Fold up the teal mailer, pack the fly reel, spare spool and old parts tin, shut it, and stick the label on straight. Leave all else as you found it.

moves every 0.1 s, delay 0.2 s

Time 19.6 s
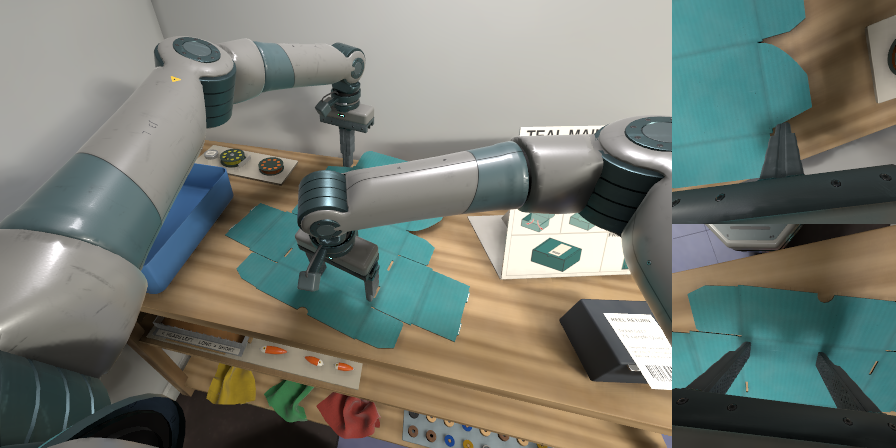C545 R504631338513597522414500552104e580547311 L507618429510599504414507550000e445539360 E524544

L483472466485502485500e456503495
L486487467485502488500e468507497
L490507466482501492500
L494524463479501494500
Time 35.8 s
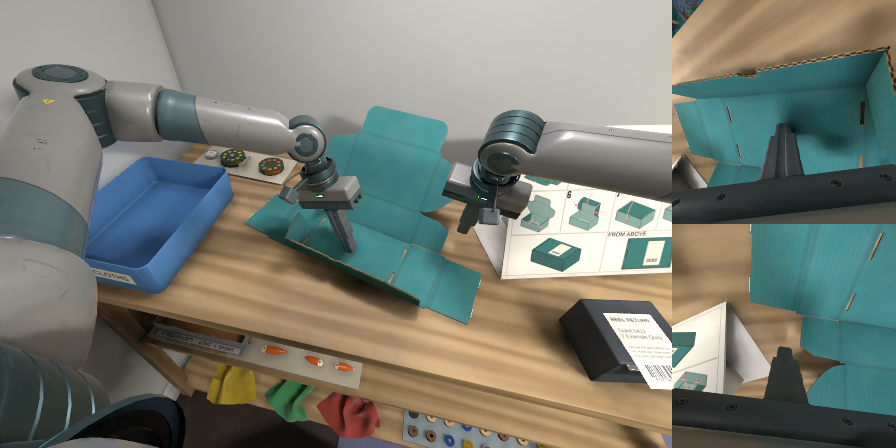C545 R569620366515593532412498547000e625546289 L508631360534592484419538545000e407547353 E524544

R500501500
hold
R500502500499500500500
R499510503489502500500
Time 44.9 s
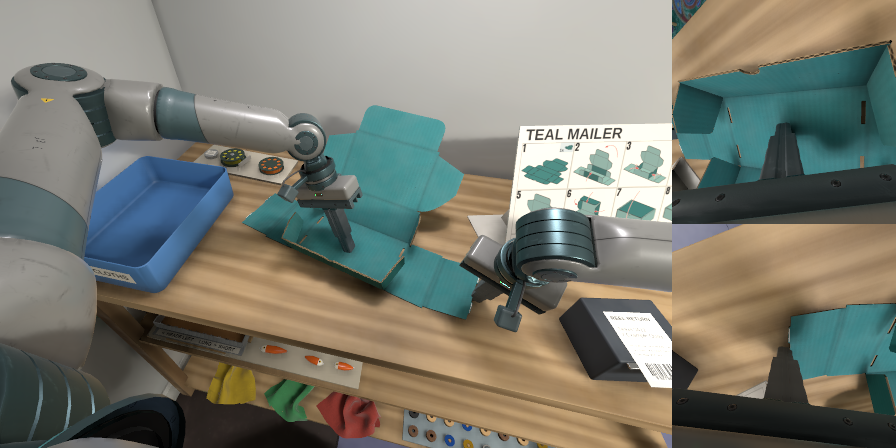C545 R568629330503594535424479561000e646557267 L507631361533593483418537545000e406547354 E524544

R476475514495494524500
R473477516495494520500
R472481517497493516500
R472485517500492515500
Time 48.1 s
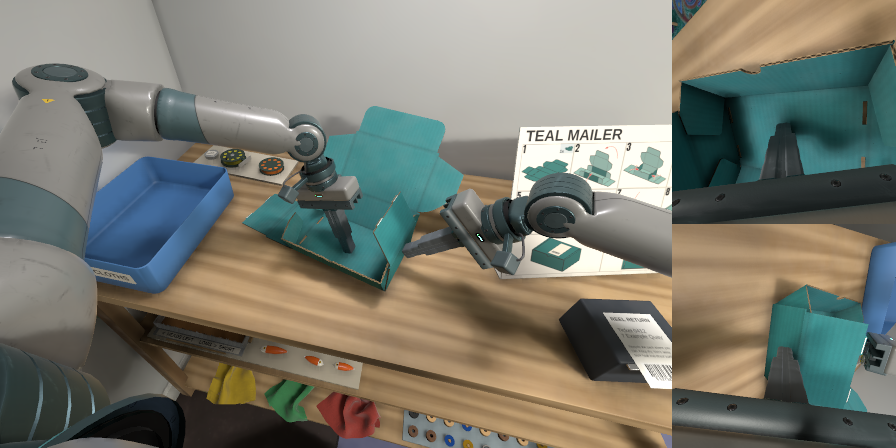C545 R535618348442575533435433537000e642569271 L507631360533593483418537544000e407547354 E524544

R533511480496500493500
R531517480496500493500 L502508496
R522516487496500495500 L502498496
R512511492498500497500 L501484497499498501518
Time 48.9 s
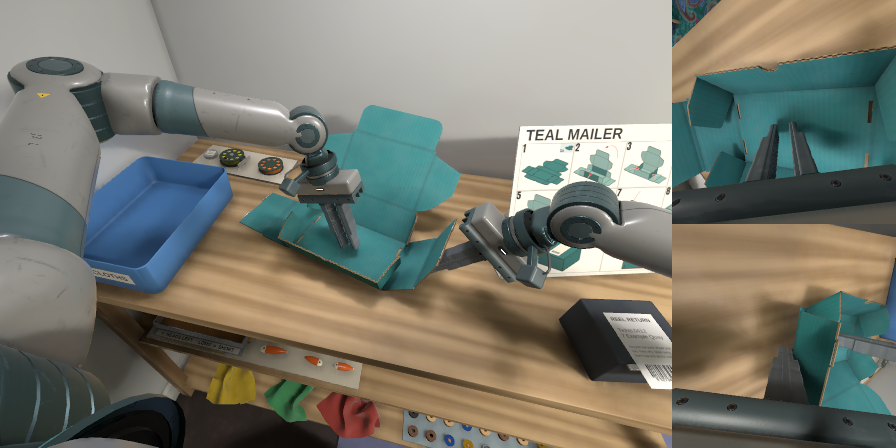C545 R545623342449581530430441540000e646568265 L507622360530594484413534535032e408541353 E524544

L482458518497454515500
L476473519497453514523
L471485519498452513500
L469493519499452512523e488486491
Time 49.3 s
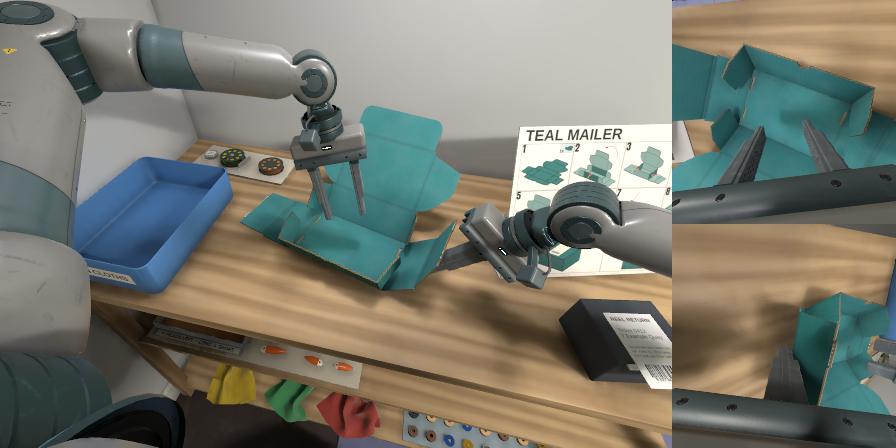C545 R545623342449581530430441540000e646568265 L502606366520598492402519490083e410528351 E524544

L467497519500452512500e489488492
L466499518500452511522e490489492
L466499518500452511500
L468499516500454511500
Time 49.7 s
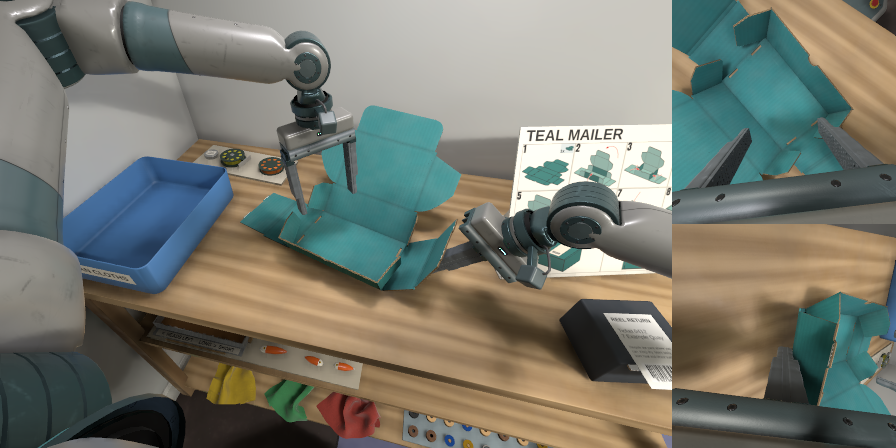C545 R545623342449581530430441540000e646568265 L493605373509600498419507442128e408522349 E524544

L476500511500466508500
L487500506
hold
L499500500
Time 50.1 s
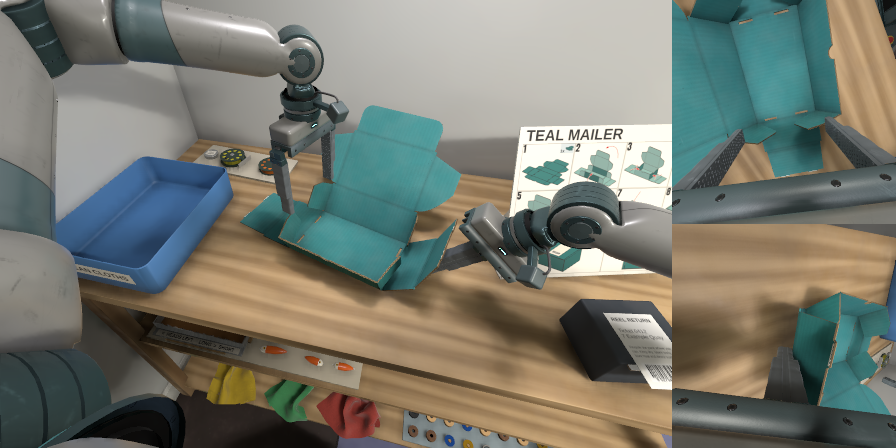C545 R545623342449581530430441540000e646568265 L485604377501600500446501416128e408520348 E524544

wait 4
L501500498
hold
hold
L498510502500499500500
L495520506501499500500
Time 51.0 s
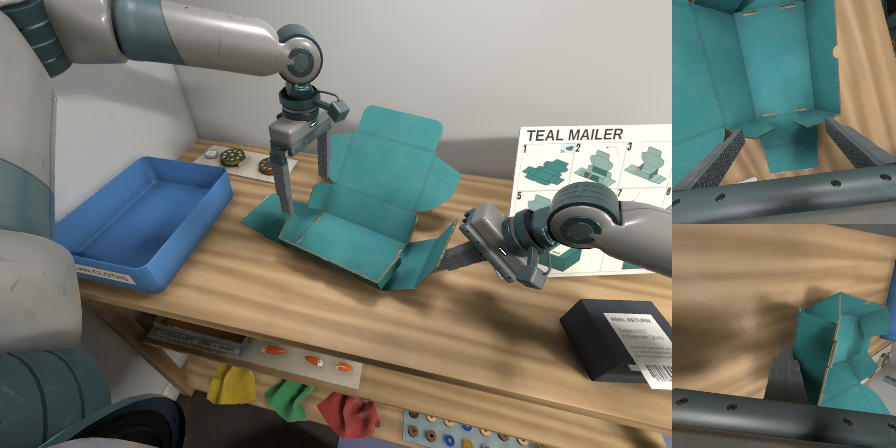C545 R545623342449581530430441540000e646568265 L484604377500600500449500414128e408520347 E524544

L495527507
L496527505
L498520501e494511501
R500500499 L499512498501500499477
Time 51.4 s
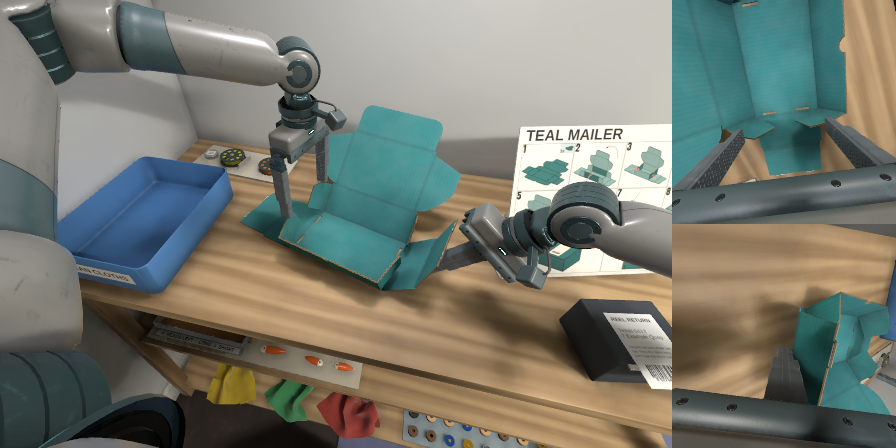C545 R545623342449581530430441540000e646568265 L482610379500600501450501413128e407523348 E524544

R495497503 L499511495
R490495507501499501500 L499512495501500499462
R486491509501499502500 L499512495
R486490508502499503500 L499512496500500500480
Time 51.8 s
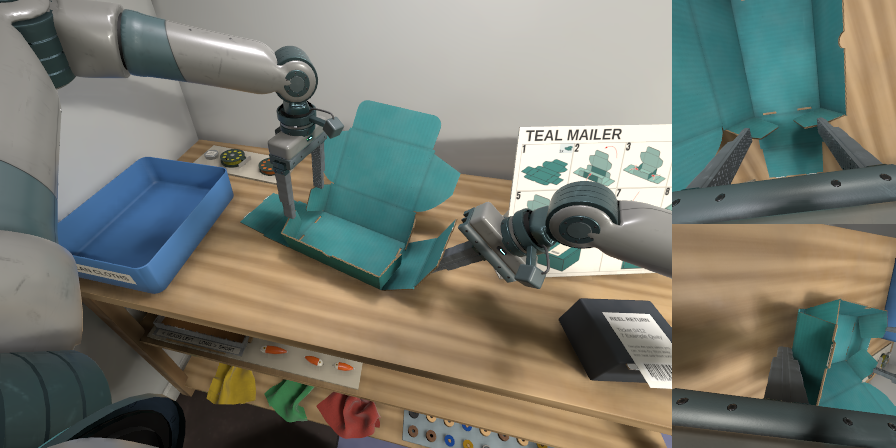C545 R544622343449581530430441540000e645568267 L482612380501600502450502413081e406523349 E524544

L499514495498500501500
R495496502 L499512496497500502500
L499513495
R500500500
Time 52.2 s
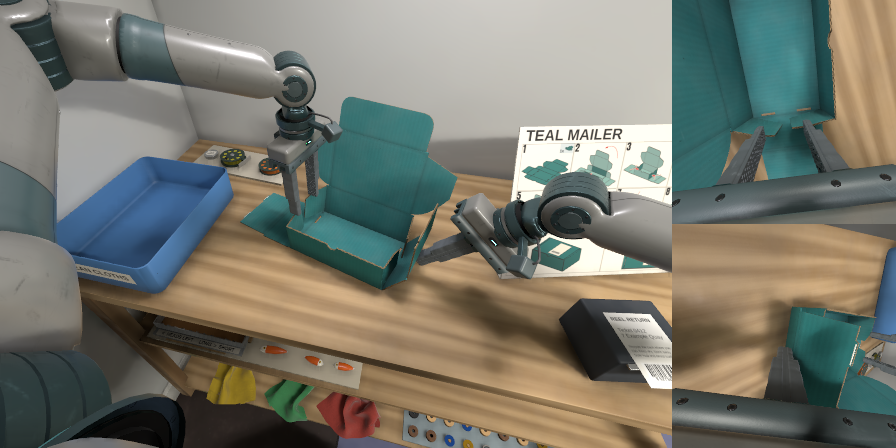C545 R541619345447579531431439539000e644568269 L482613379501600502450502413060e406524349 E524544

hold
L500512497498500500482
hold
hold
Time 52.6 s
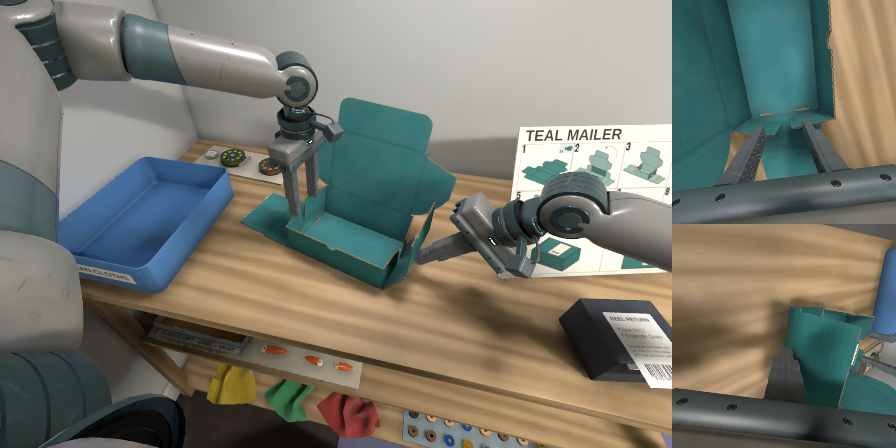C545 R540619345447579531431438539000e644568269 L481614379500600501450501413040e407524349 E524544

hold
hold
hold
R496497502502500504512 L500508497497500502500
R492492504504500508530 L500508497496500503500
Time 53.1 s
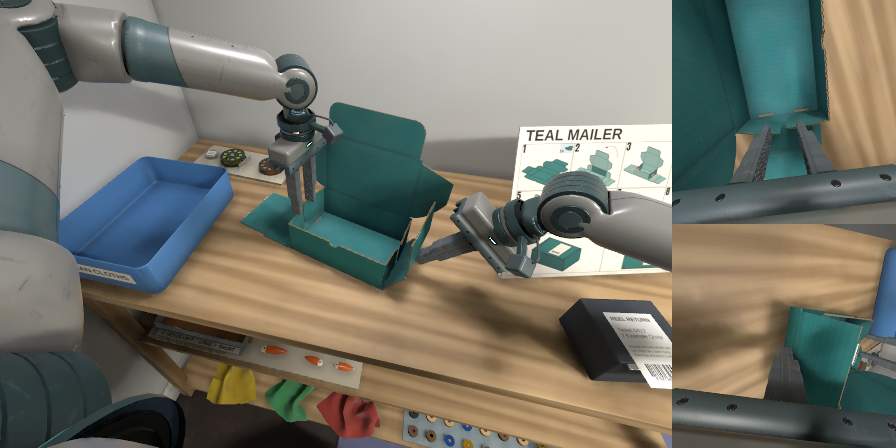C545 R540619345447579531431438539000e644568269 L481614379500600500450500413040e406525349 E524544

R493487504505500510500 L500508496495500503500
R497484502505500509520
R500482500
R500482499502500503505e499491504
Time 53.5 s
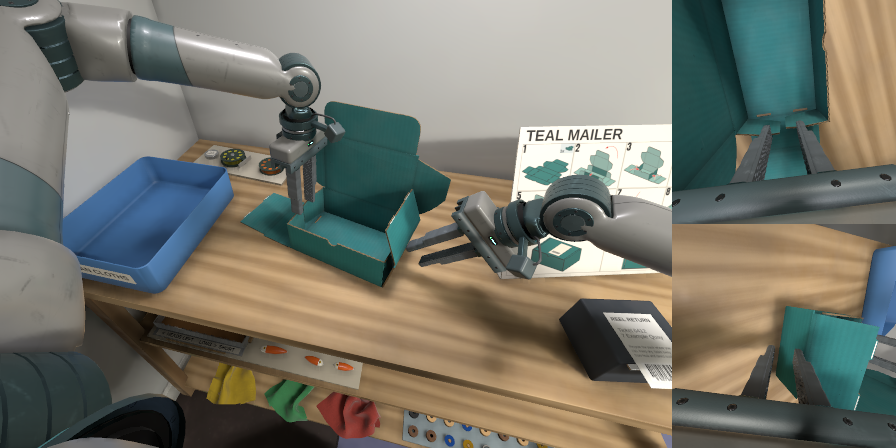C545 R539616346441573534437432536050e645570267 L481614379498600497451496413040e408525350 E524544

R494485503
R487490507 L501508498
R481498511500500500500
R477505513499500498500
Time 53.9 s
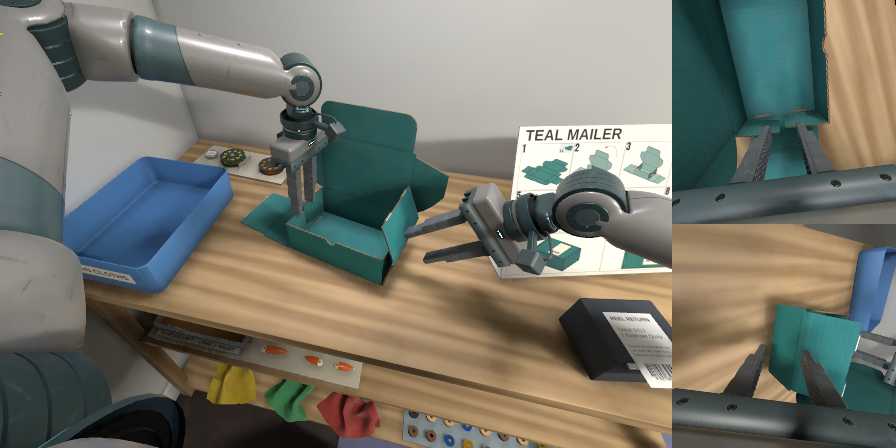C545 R537611347439571535438429535055e645568267 L481614378497600496451496413040e408525350 E524544

R479511512498500497500
R481515510497500495500
R485515508495500491500
R488514506492500486497
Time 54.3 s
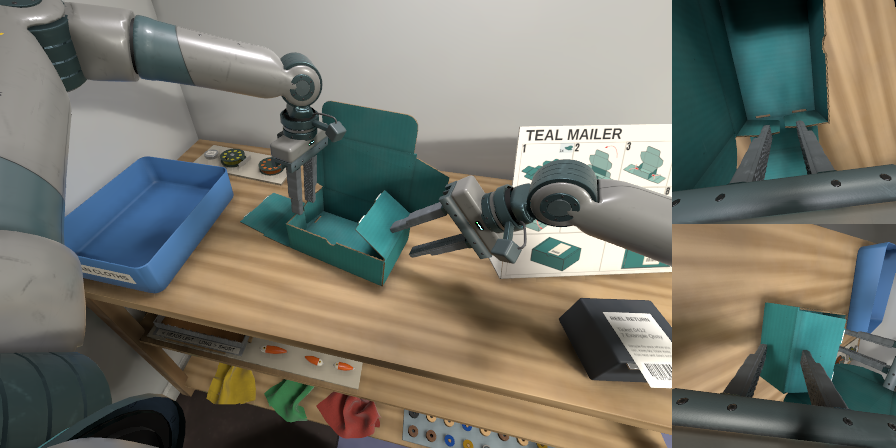C545 R531612350440572534437431536054e641568273 L481614378497600496451495413040e409525350 E524544

R492512505490500482500
R496512502489500479496
R498513500490500476500e453463543
R500513499493501475497e450463541 L500508499
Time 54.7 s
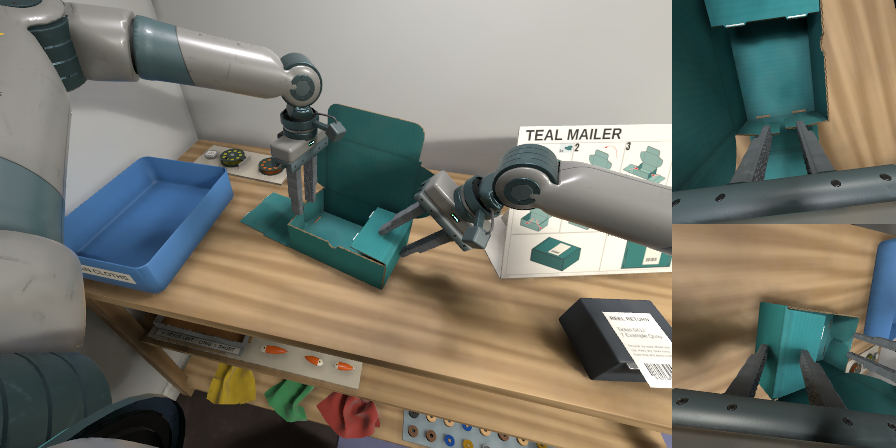C545 R527615353451582528428443541048e633564282 L481614378498600496451496413040e409525350 E524544

R500515498497502473500e449464538
R500516498500502474497e449468534
R501514498502502477500e453476529
R500513499503502481500e458482524
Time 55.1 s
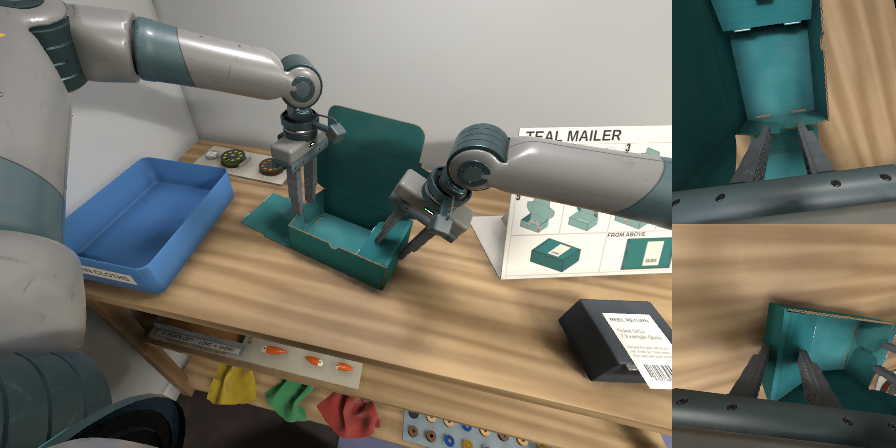C545 R527620352475594522417467545043e622553293 L482615378498600496451496413040e409525350 E524544

R500511499504502485500
R500511499505502486500
R501512498507502484497
R502513497509503481495
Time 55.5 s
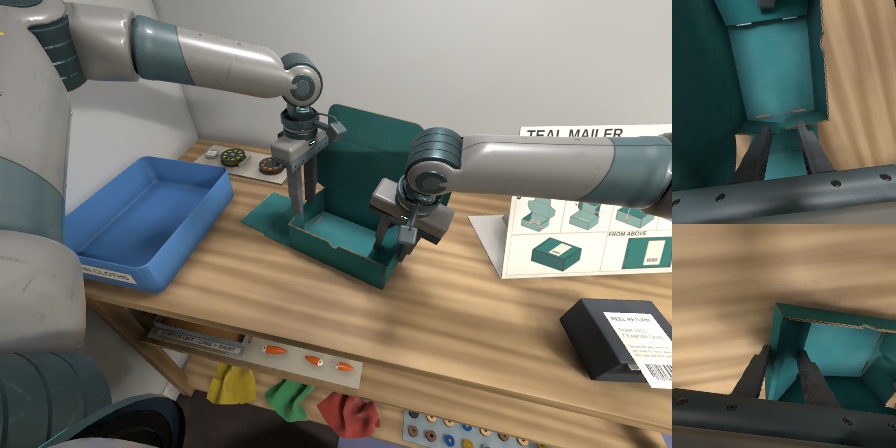C545 R527623352497597526413485546043e609545300 L482614378498600496451495413040e409525350 E524544

R502512496512504480500
R503509496513504482489
R505503495511503487500
R505499496507501493490
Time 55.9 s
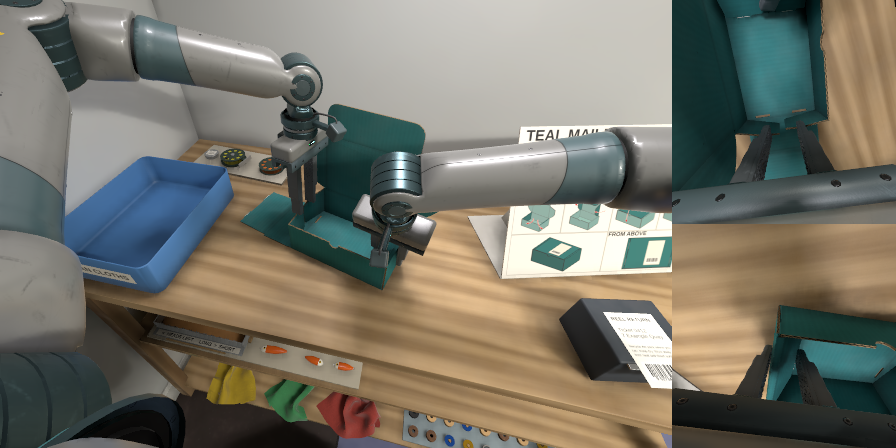C545 R528626351515593534413497549030e600542304 L482614378497600496451496413039e409525350 E524544

R507497495502500497490
R508495495500500499490
R507496495499500499490
R506497496499500499490
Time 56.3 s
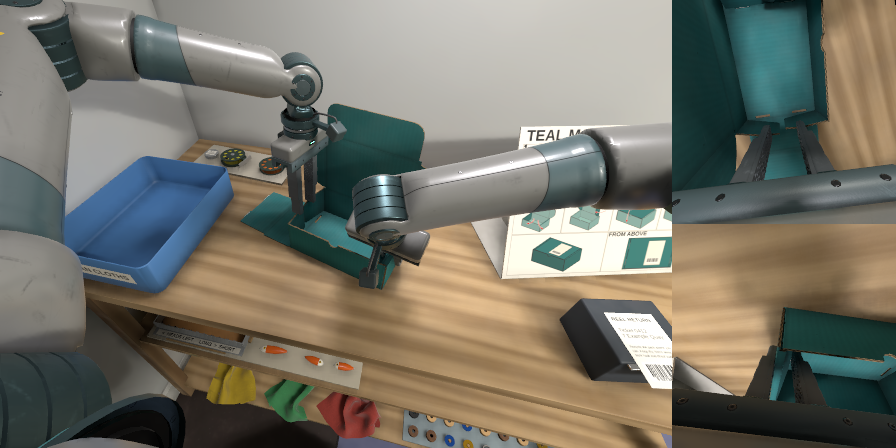C545 R529625350523588542413499550022e595540306 L482614378497600496451495413040e409524350 E524544

R504499497499500499491
hold
hold
hold
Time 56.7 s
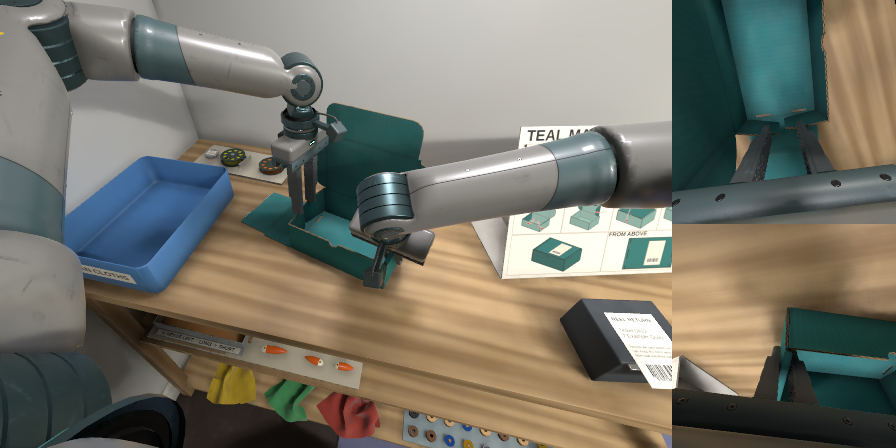C545 R530624349523588541413499550011e596539305 L482614378497600496451495413040e409524350 E524544

R501500499500499500495 L500493498500500500509
L503481497500502499496
R501500499500499500500 L514476494500512493500e488497494
R500499498 L528477489500524487483e485503495
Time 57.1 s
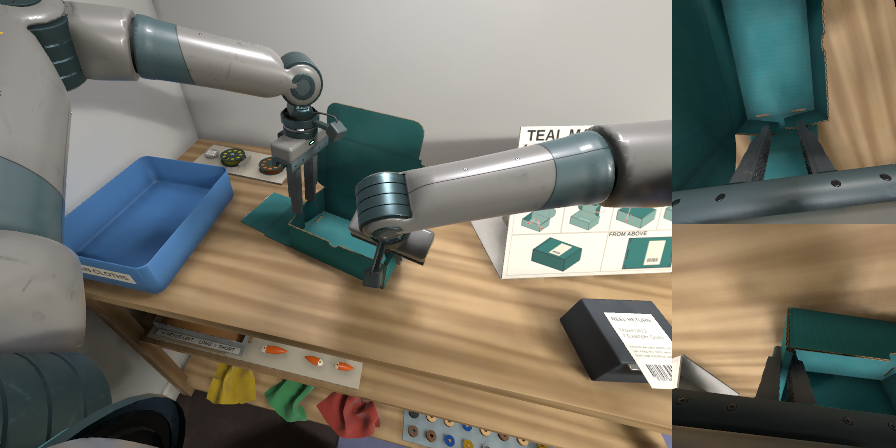C545 R531624349524588541413500550009e596539305 L482613378498600496451495413041e409524349 E524544

L538483485500534481500e485511497
L542488483500539479487
L544490483499540478500
L545489481500540478489
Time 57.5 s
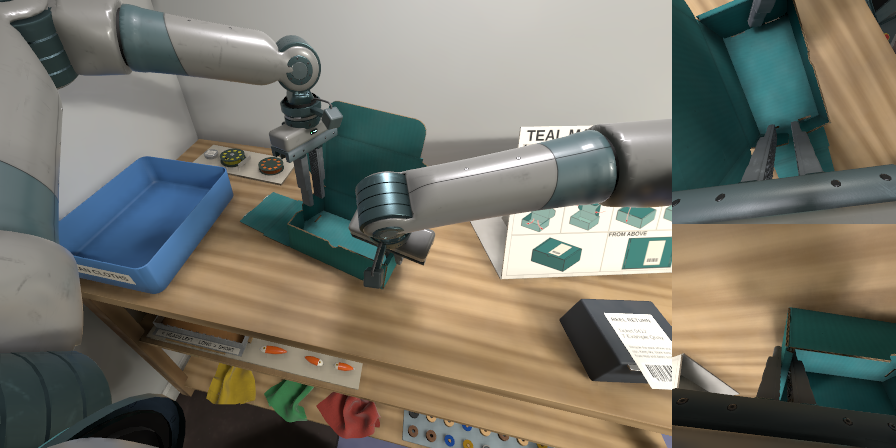C545 R530624349524588541413501549009e596539305 L491607374512599494427505431011e406524348 E524544

L546490480501540478500
L547492479503541478500
L549495477506541479500e506523508
L552498476509540480500e510521509
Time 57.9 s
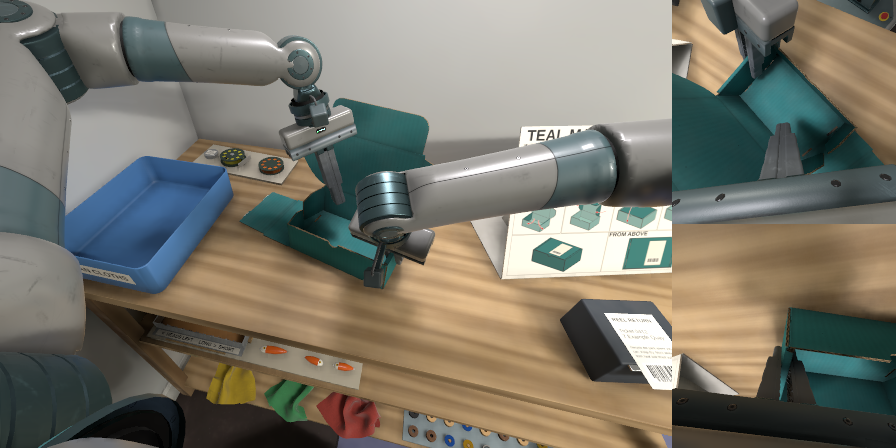C545 R530624349524588541413501549009e596538305 L505604369530594485408524468000e407531350 E524544

L554501474513539480500e515521510
L555504473515539480500e515523510
L554510473515537481500
L549514475514534483500
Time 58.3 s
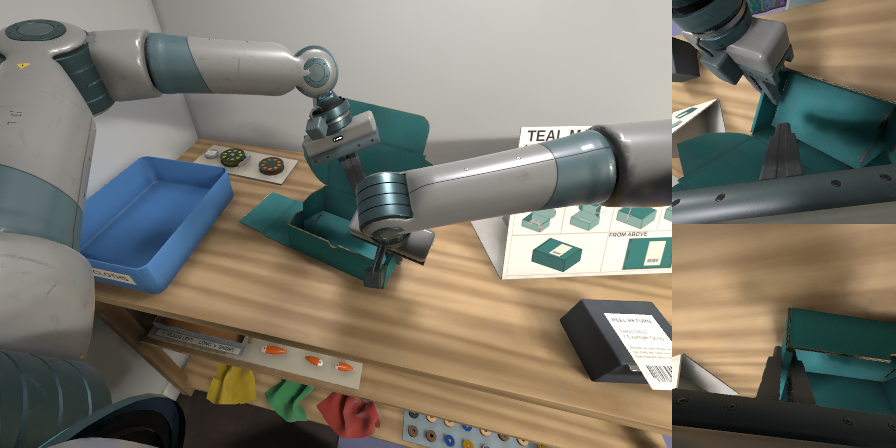C545 R530624349524588541413501549009e596539305 L521604361542588480411545512000e412536354 E524544

L535513482511524488500
L521509489
hold
hold
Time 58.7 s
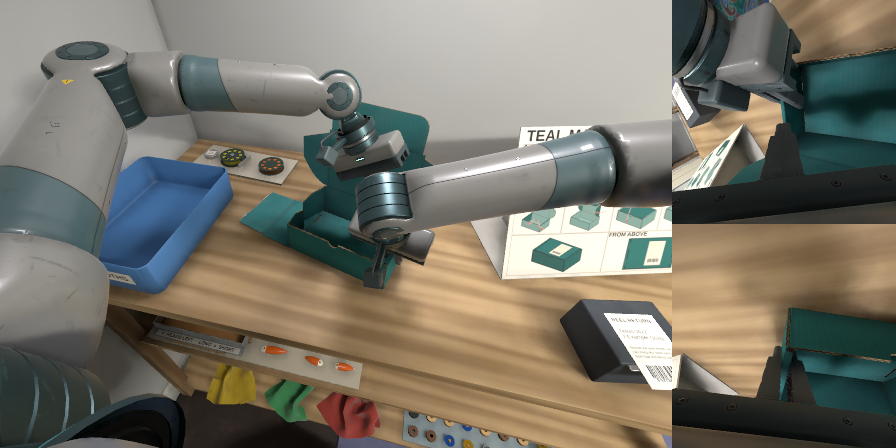C545 R530624349524588541413501549009e596539305 L533607355549584477427554543000e419542356 E524544

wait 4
R501500498
hold
hold
hold
R501501499 L500508499
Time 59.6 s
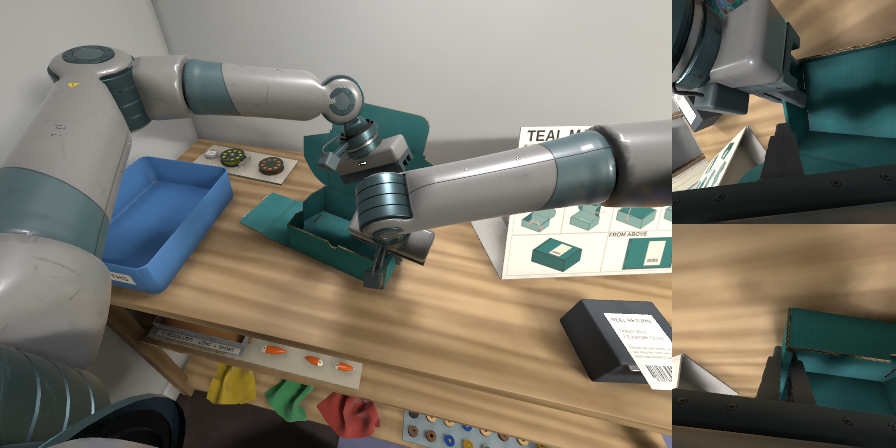C545 R530624349524588541413501549009e596539305 L534607355549584477428554544000e419542357 E524544

R500503499 L500515499500501500500
R500505499 L500519498
R500506499 L500519498
L501517498
R501502498 L500518498500500500500
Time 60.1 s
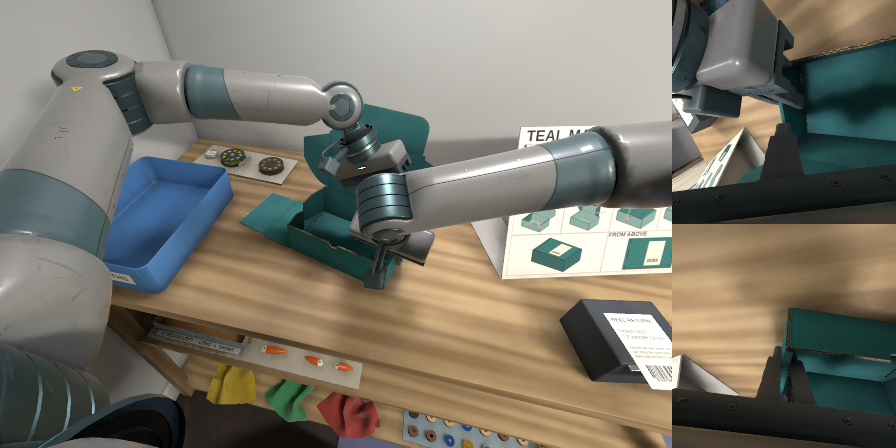C545 R530625349524588541413501549009e596539305 L534611355549584477429554544000e419545357 E524544

L500521499
R501502498500500500505 L500525499e494510499
Le497510500
hold
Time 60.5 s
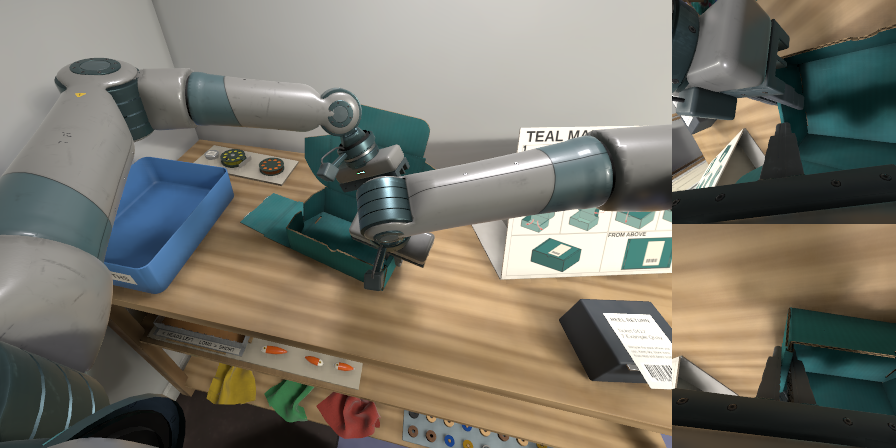C545 R531626350523588541413500549009e597540306 L534612356551583476430556544000e419547358 E524544

hold
R501502501
L501502500500500500510
R501501500 L501502500500500500505
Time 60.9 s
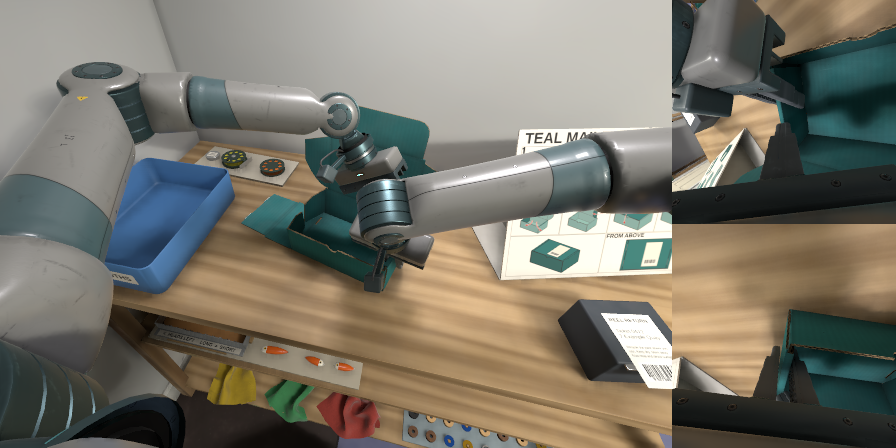C545 R531627350523588541413500549014e597541306 L534613356552582475430557544000e419548358 E524544

L501503500
hold
hold
L500501499
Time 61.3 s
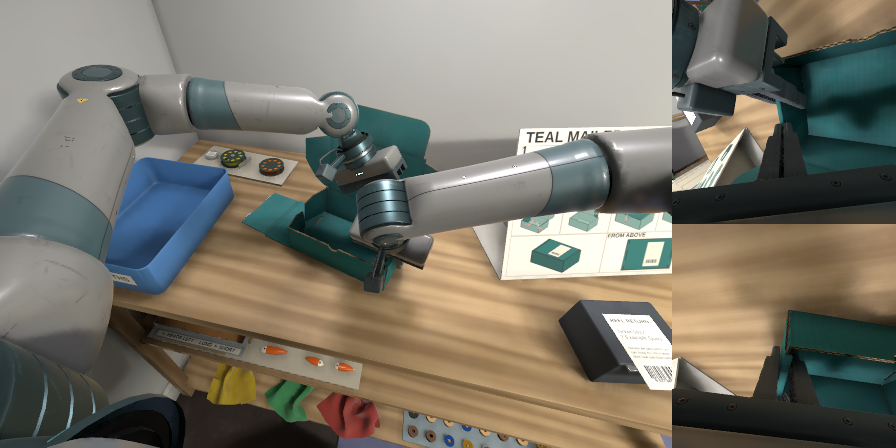C545 R530627349523588541413500549014e596541305 L534613355552581474431558543001e418548357 E524544

L500500499502500501500
L499493498503499503500
R501501499500500500524 L496485498504498505506
L486473502501491507500
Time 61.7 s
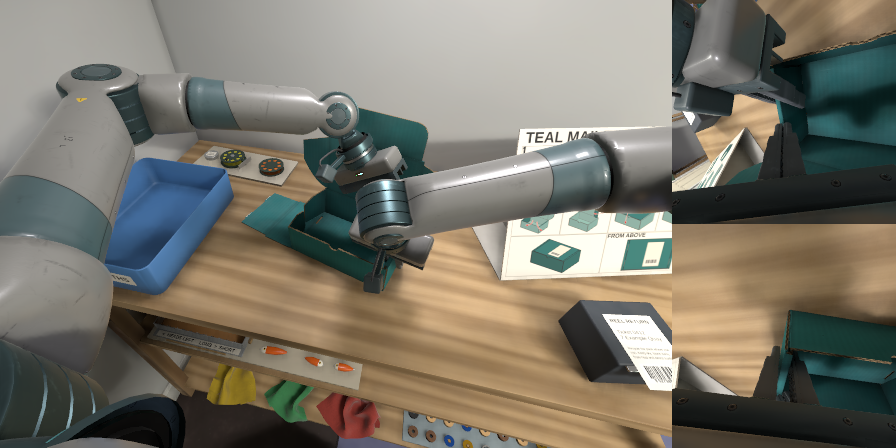C545 R530627349523588541413500549014e596541305 L534613356552582475431558543001e418548357 E524544

R501497498499500501500 L474466508496483510508e478473490
R500481498495500503500 L459471514491474512500e469475486
R499461498490500506500 L449482519488467515504e462478483
R499445499487501508500 L443492521487463516500e461485482
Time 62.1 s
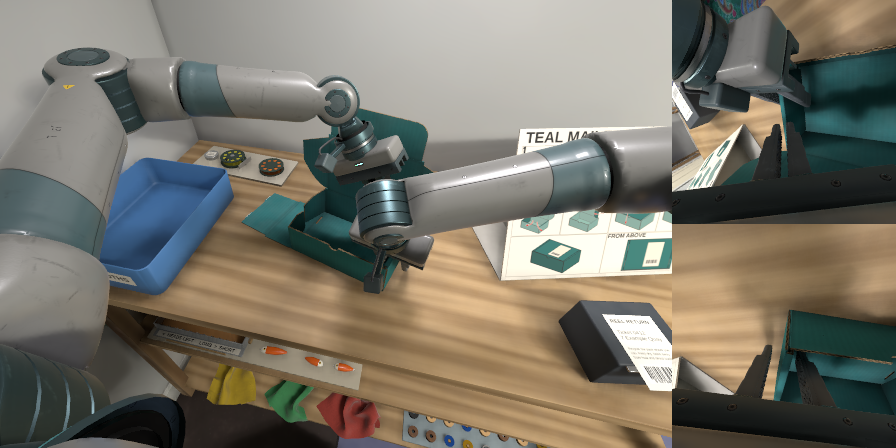C545 R530626348523589540413500549038e597540305 L529605357547586480422551536008e415539355 E524544

R498439499485500510497 L441497522486462517505e463487482
R487448504488499512500 L440498522486461517500e466492483
R473464510493497515495 L439499523486461517500e468492483
R457488516500496517500 L439500524487460516500
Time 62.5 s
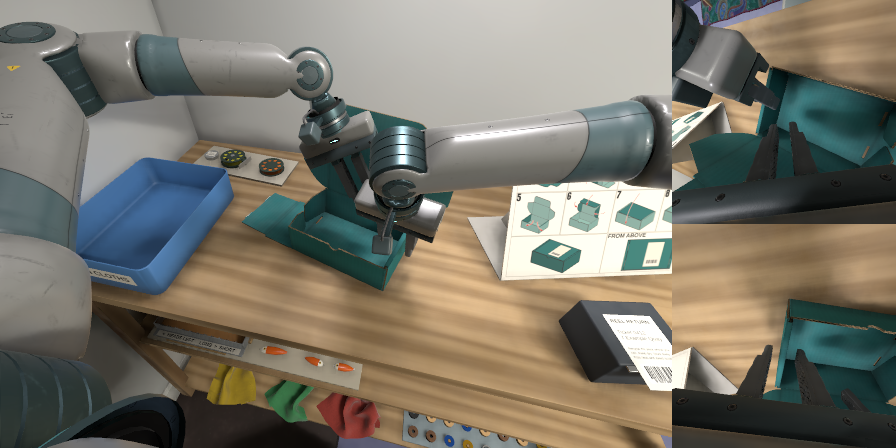C545 R530610349516595528413500550035e601531301 L512602364540591485408540496017e405533350 E524544

R450508521504495518485 L439503525487460515500
R454527522503496520500 L440506527489459514500
R464541523498497521485 L442509529490458513503
R475551523493499522500 L442511531491458513500e476503486
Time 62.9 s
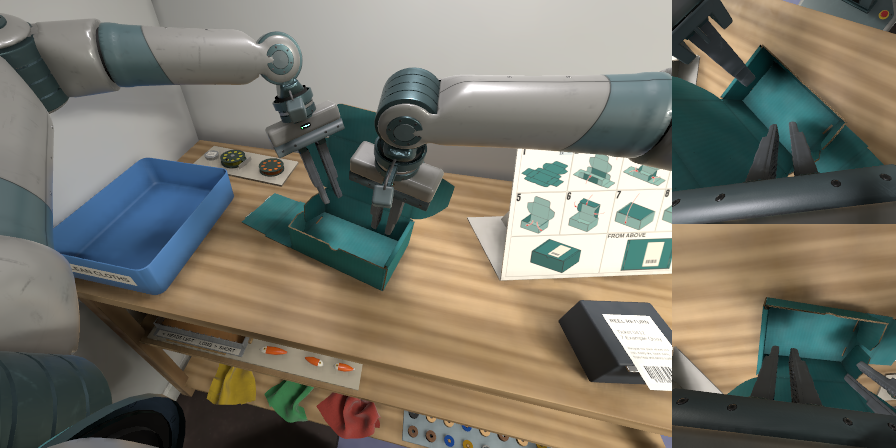C545 R518606354498596526412486546015e600537303 L493602372530594486414521452017e396531345 E524544

R483554521491499521500 L445511530492460512500
R490542515493499516500 L460508522494470509500
L476505511
L491502503
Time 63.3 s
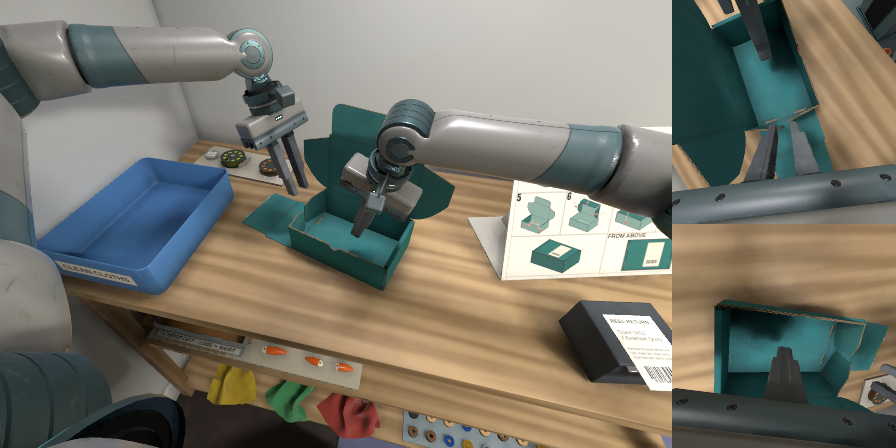C545 R510618360479595521416471546000e601551304 L477605380524596488438506422020e391532342 E524544

hold
hold
hold
R501513500500501500500e488505505 L502519500
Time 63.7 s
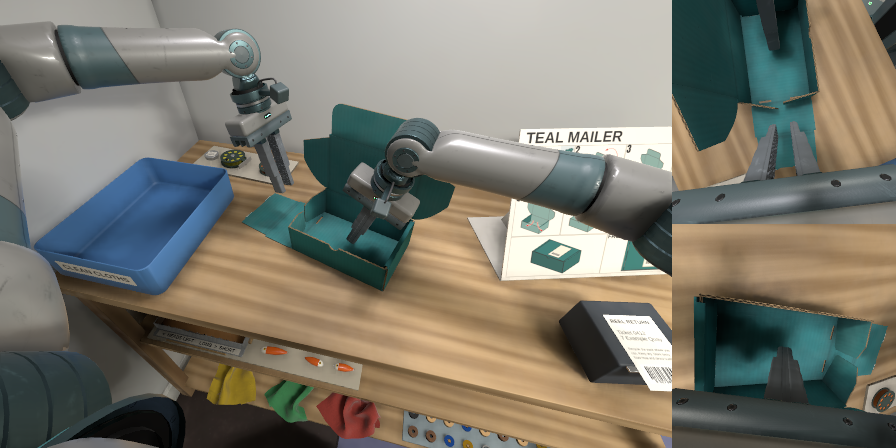C545 R508624362470594517418466546000e602559303 L471606384522597489451501413020e389532341 E524544

R501524501e487511505 L505538500500501500500
R501530501499502500500 L510552498
R501527501 L517553494500501499500
R501518500 L530539485
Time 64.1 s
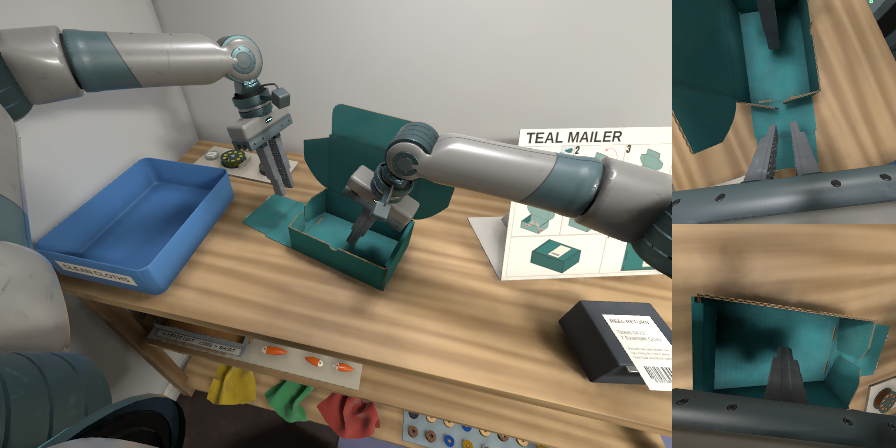C545 R508628363471594517418466547000e602561304 L472612384522597488450501413020e391535343 E524544

L540523477500500499504
R502510499500500500500 L543510475e521501512
L540504477500500500526
L533501481
